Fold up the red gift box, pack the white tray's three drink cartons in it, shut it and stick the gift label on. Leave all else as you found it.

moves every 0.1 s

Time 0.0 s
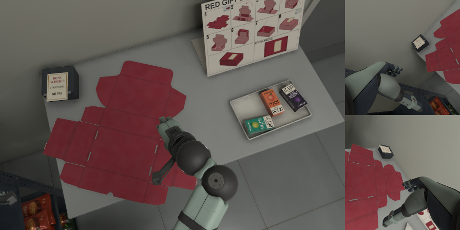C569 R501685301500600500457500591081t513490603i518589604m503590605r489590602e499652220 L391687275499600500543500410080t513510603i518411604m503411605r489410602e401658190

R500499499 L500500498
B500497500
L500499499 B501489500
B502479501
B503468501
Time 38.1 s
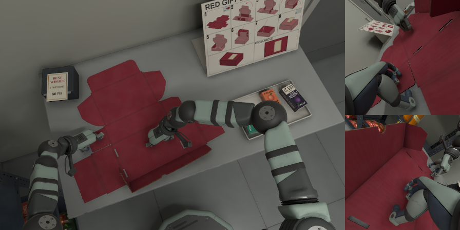C569 R496760322517598507406518471027t513512591i513566591m505537562r491534555e567673314 L431758319506600507425509434027t513488591i513434591m505463563r491466555e429678244

L510505503
hold
L505505501t501499500
hold
hold
L504500500
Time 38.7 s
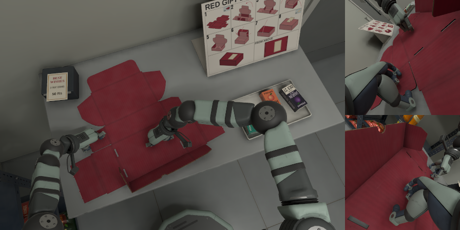C569 R496760322517598507406518471027t513512591i513566591m505537562r491534555e567673314 L433758320506600506425509434028t513489591i513434591m505463563r491466555e429677245

L504495500
L504491500t502498499
L504487501
L506484502
L509481503500501500500t502497499
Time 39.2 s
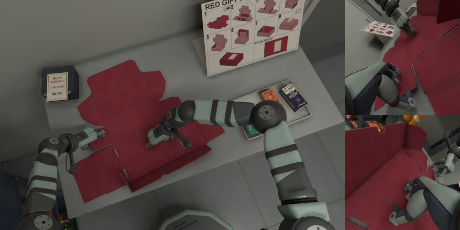C569 R496760322517598506406518471027t513512591i513565591m505537562r491534555e567673314 L433754320506600506425509434028t512489591i513434591m505463563r491466555e428673244

L513479505t503497499
Ri499512505 L518477507
L523478510
L526482511t502497499
L529489511499500499500
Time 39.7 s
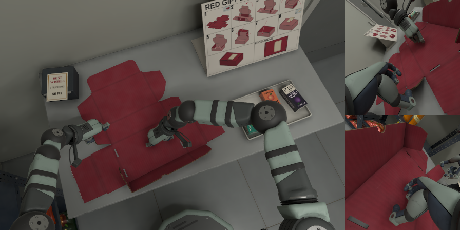C569 R496760322517598507406518471027t513512591i513566591m505537562r491534555e567673314 L439743323506600507425509435027t514488590i513434591m505463563r491466555e429664245

L529495512t501498499
L529503512
L527509511t501501500
L525511511e511513511
L524512511t500501501
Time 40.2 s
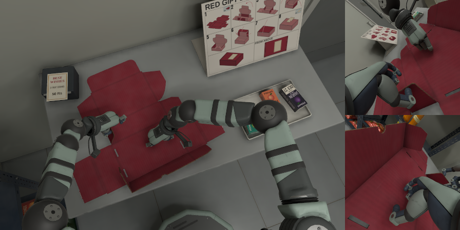C569 R496760322517598506406518471027t513512591i513567591m505537562r491534555e567673314 L454743330507600505425509435025t515486590i513434591m505463563r491466555e435665251

Ri498511505 L522516510t499501501
L520518509t500502501
L516519507t499502500
L511517505t499501500
L506511503
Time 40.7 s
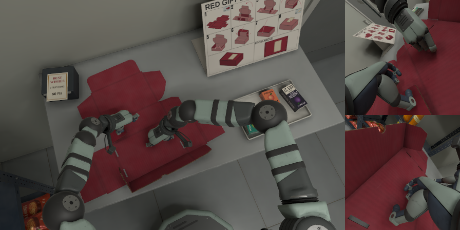C569 R496760322517598506406518471027t513512591i513567591m505537562r491534555e567673314 L464752335507600506425509435027t514488590i513434591m505463563r491466555e442673256

Lt499500500
hold
hold
L489486495
L479472490
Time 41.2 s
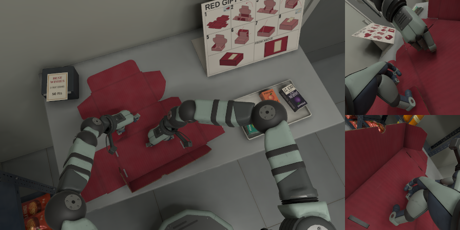C569 R496760322517598506406518471027t513512591i513567591m505537562r491534555e567673314 L464753335507600506425509435027t513488590i513434591m505463563r491466555e441672255

L474466487
L474467484
L474473477
L473480469
Ri499510505 L468489463
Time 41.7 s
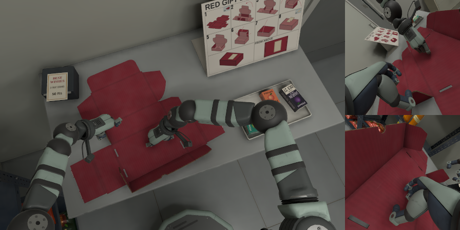C569 R496760322517598506406518471027t513512591i513566591m505537562r491534555e567673314 L451737325507600506425509435027t513488590i513434591m505463563r491466555e429657243

L464497460e474492466
L464505459500501500500
L466510461
L469517462499502500500
L472524462499503500500
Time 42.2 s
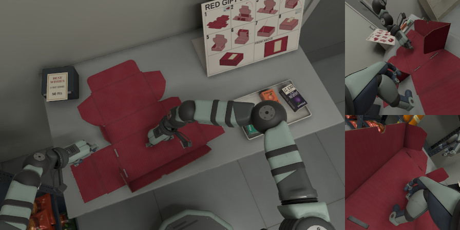C569 R496760322517598506406518471027t513512591i513566591m505537562r491534555e567673314 L433738303507600506424509435027t513488590i513434591m505463563r491466555e418655226

L474529461500504501500
L476530463500504501500
L484531474
L492531487499501500500
L500525496
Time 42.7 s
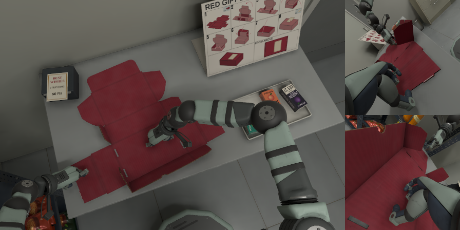C569 R496760322517598507406518471027t513512591i513566591m505537562r491534555e567673314 L422753285507600506421509440027t513488590i513434591m505463563r491466555e414663220

L504516501
L507508504
L509503504
Ri499511505 L511503504
L510503504t501500500
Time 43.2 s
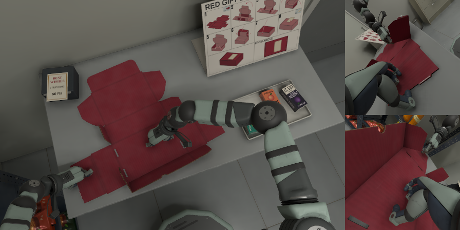C569 R496760322517598507406518471027t513512591i513566591m505537562r491534555e567673314 L425759286506600505421508440027t512488590i513434591m505463563r491466555e415665222

L508503503
hold
Lt501497500
hold
L505502501t502496500
R506514499i499512505 L504498501
